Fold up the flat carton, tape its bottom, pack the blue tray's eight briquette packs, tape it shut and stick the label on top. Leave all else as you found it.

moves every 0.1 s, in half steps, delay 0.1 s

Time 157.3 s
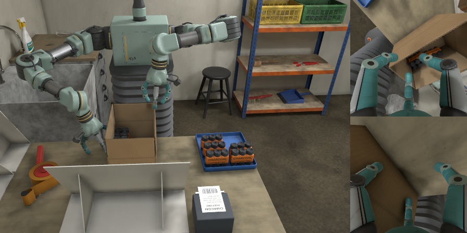C532 R422698510531595502447516584119t500432646i558534647m442534647e348622547 L482651524489599496507497400053t500535647i530483647m470483647e550583553

Rm498500500 L661508502506424494500e598508570
L661508502506424494500
L661508502506424494500
L659506499506424494500
L659508501508424494500
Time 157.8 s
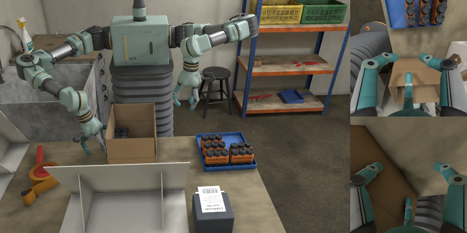C532 R422698510531595502448516584119t500432646i558534647m442534647e348622547 L515653524494600496557500418053t500535647i530483647m470483647e572585568

Rm497500500 L659506499506426494500
L646506501506432494500
L621504502506444494500
L583502503504460495500
Rm497499499
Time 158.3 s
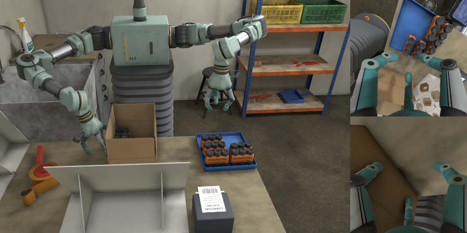C532 R422698510531595502447516584120t500432646i558534647m442534647e348622547 L544655524499600500589501454053t500535647i530483647m470483647e584590582

L516498503
L504498501
hold
L499498502500500500500
L497502501
L494520500
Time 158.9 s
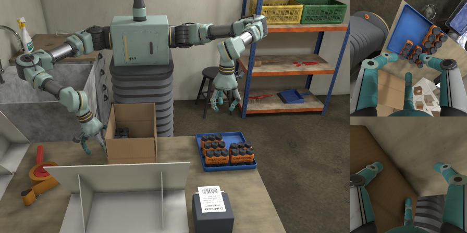C532 R422698510531595502447516584120t500432646i558534647m441534646e348622547 L548655524500600500592500460053t500535647i530483647m470483647e586590584

L491544495500498500500e493516481
L484582491e489534467
L479612487500498500500e486550458
L477630487500498500500e483560453
L479628487e483566455
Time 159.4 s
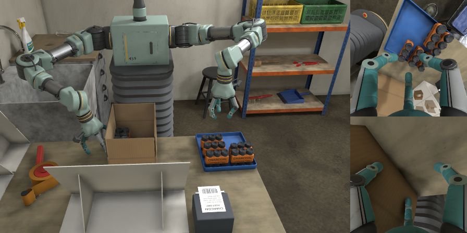C532 R422698510531595502447516584120t500432646i558534647m441534646e348622547 L546666522500600500592500461053t500535647i530483647m470483647e585595580

L484610491
L490586497
L496562501
Rm498499500 L499546504
L499532502
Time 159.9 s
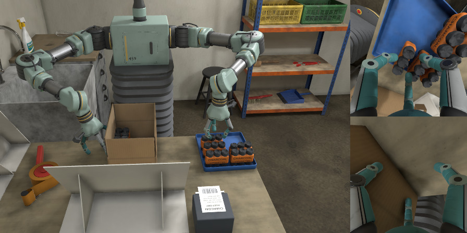C532 R422698510531595502447516584120t500432646i558534647m441534646e348622547 L543688520500600501592500461053t500535647i530483647m470483647e583606574

Rm498499500 L499522502
hold
L499504502
hold
hold
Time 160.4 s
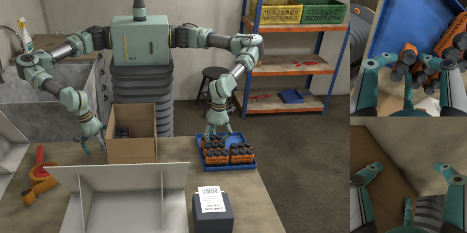C532 R422698510531595502447516584120t500432646i558534647m441534647e348622547 L543693520500600500592500461053t500535647i530483647m471482647e582608573

Lm499501500
hold
Lt500491500i493504500m507505500
Lt500487500i490506500m510506500
Rm499499500 Lt500488500i490506500m510506500
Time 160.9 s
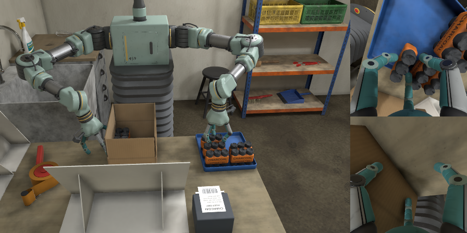C532 R422698510531595502447516584120t500432646i558534647m441534647e348622547 L543693520500600500592500461050t500533647i529483647m471484647e582608573

Lt500499500i501499500m505502500
Lt500496498i495503498m503501499
Lt500491496i487508495m509503496
Lt500486494i481512492m514507493
Lt500486494i479513490m516507492
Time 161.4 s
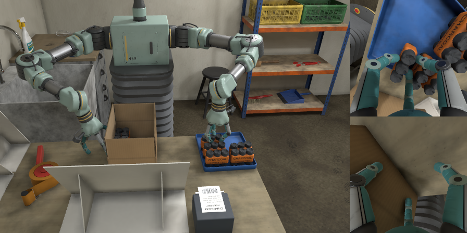C532 R422698510531595502447516584120t500432646i558534647m441534647e348622547 L543693520500600500592500461036t500524647i526485647m479489647e582608573

Lt500488495i478514490m513504495
Li481513491m511499497
L499498502498498499500t500491497i481514491m509497498
Li481515491m510496497
hold
hold
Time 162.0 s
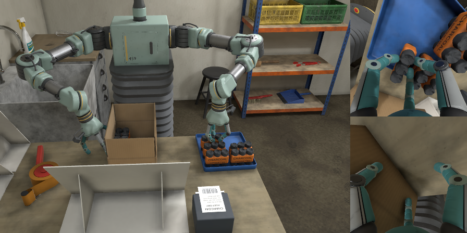C532 R422698510531595502447516584120t500432646i558534647m441534647e348622547 L543693520500600500592500462028t500519645i526484647m484494644e582609574

Li481516490m511495497
hold
L501496503
Rm499500500 L501492503t501493496m510495497
L501478503
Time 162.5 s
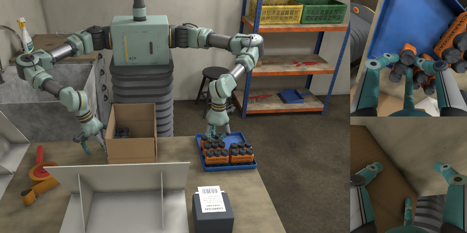C532 R422698510531595502447516584120t500432646i558534647m441534647e348622547 L543693520500600500593500462028t500518645i528484647m485493644e582609574

L499460502t500492496i478512491m509505495
L499432502
Rm499499500 L499404504
L488382505500506500500m509501496
L469370505500516500500t500492496i481515491m509499496e485430500
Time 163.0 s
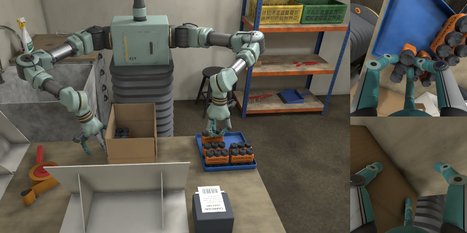C532 R422698510531595502447515584120t500432646i558534647m441534647e348622547 L544684520500600499592500462027t500518645i526483647m485496643e583604575

L440374504500532500500m510498497e471428485
L405388504499550502500e454430467
L379404506499566502500
L364412506497574501500
L359414509497576501500i481516491m510497497
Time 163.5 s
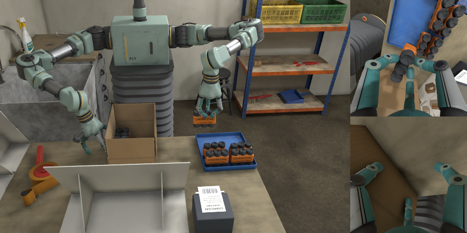C532 R422698510531595502447515584120t500432646i558534647m441534647e348622547 L531661520499600499581500441026t500518644i526483647m486496643e578590573

L357414508497576503500
L357420510499578504500
L355430509499580504500
L351448508497582503500
L345466508497586503500
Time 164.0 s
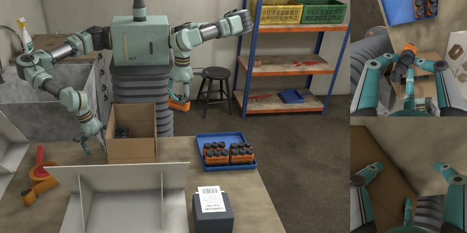C532 R422698510531595502447516584120t500432646i558534647m441534647e348622547 L501645521497600498538500407026t500518644i527484648m486496643e561579562

L340480509497588503500i480516491m509496497
L338488508496590505500
L351504508496582505500
L372528508496570505500
Rm501500500 L410566508498552506500i478512490m508501496
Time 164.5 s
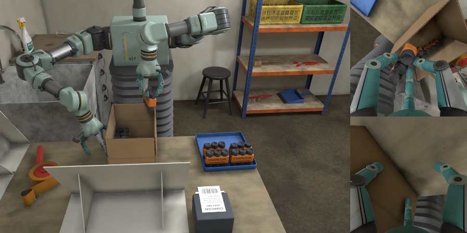C532 R422698510531595502448516584120t500432646i558534647m441534647e348622547 L469640522494600499477498403026t500517644i528485648m487495643e537575551

L448604505498530506500
L480634502498514506500
L497648503498504506500
L503644505i481514491
L503634505
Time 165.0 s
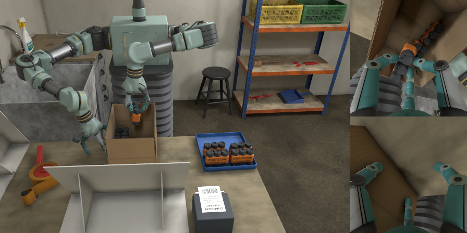C532 R422698510531595502448516584119t500432646i558534647m441534647e348622547 L457661522491600499455496411026t500517644i526483647m486497643e528589543

L501620504499500504500
L501608504500500506500e504580489
L499588504500500513500i481515491m510498496e512568495
Re506498495 L495562503498500520500e527564500
L489536501498500520500e522548503
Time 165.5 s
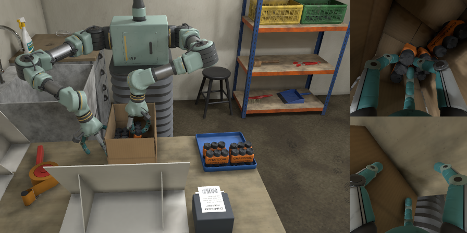C532 R422698510531595502448516584119t500432646i558534647m441534647e348622547 L456686523488599500456494411026t500517644i527483648m486497643e529606540

L487514502497500516500e515534500
L489506501
hold
hold
hold
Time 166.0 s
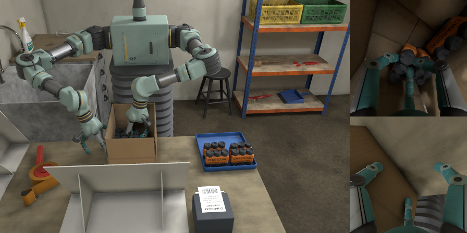C532 R422698510531595502448516584119t500432646i558534647m441534647e348621547 L454691522478598498456489411026t500517644i528484648m487496642e532612540

hold
Lt500494498i484511494m506500498
Lt500498499i495504498m502500499
Lt500501500i501500500m499500500
Lt500502500i501499500m498499500
Lt500503500i502499500m497498500
Lt500504500i503498500m496497501
Lt500513501i505496499m489491503
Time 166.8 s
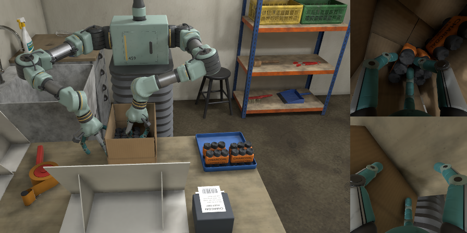C532 R422698510531595502448516584119t500432646i558534647m441534647e348621547 L454692523478598498456489411032t500520644i531483648m485495642e532612540

Lt500513502i503498499m488490504
Li499500499m487490503
Lt500507502i496502500m488492503
Rm499500500 Lt500506501i496502500m490493502
Rt500500501 L497494503m491495502
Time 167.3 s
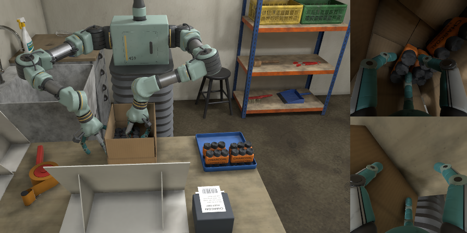C532 R422698510531595502448515584119t500432646i558534647m442534647e348621547 L454692522478598498456489411052t500532646i532482647m472483646e532612540

Rm498500500 L499488504t500505501m492497501
L501472504501500503500
L503452505t500504501
Rm497499500 L505420506500500500500t500498500i495503499m503504499
L505390506501500496500t500491498i489506497m512508497
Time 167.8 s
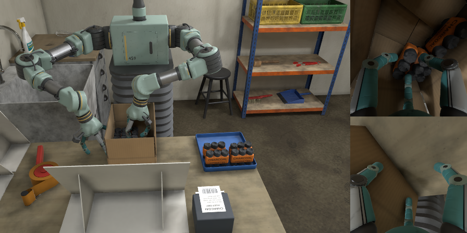C532 R422698510531595502448516584119t500432647i558534647m442535647e348621547 L454687523477597499457489411059t500537647i530483647m465479647e533611540

Rm497499499 L509364505500500494500t500486496i484509494m519511494
Rm496499499 L510348503500500492500t500501500i504498500m501500500
L518346502500496492500i509495502m494497502
L532358499502488492500
L567398494504468493500
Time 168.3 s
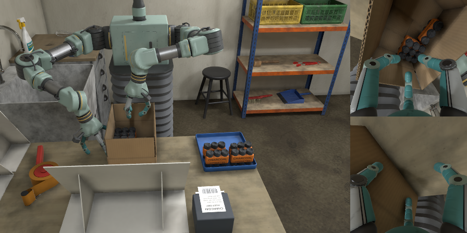C532 R422698510531595502447516584119t500432647i558534647m442534647e348621547 L456660523482598499457491410048t500533646i527485646m472484646e534593543

L604440488506448494500i502499501
Rm496500500 L637478484509430492500
L655498481509420492500
L660506478508416494500
L662508479508414494500
